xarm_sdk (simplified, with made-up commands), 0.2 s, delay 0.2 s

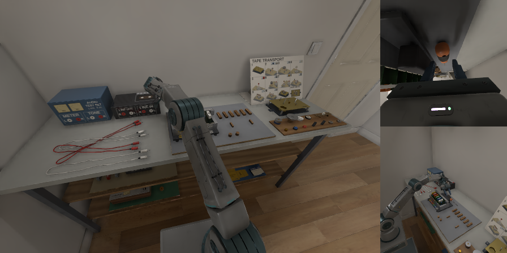R 698 35 61, 2 -72 -69, 100 3 -1, 43. Base. Camera 7 134 504, 75 -14 -65, -19 -98 0
arm.set_servo_cartesian([697.9, 35.3, 60.8, -179.4, 46.2, 92.4])
arm.set_gripper_position(334)
base.move(0.0, 0.0, 0.0)

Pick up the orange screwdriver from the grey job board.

arm.set_servo_cartesian([698.3, 32.0, 29.6, -179.7, 46.1, 91.7])
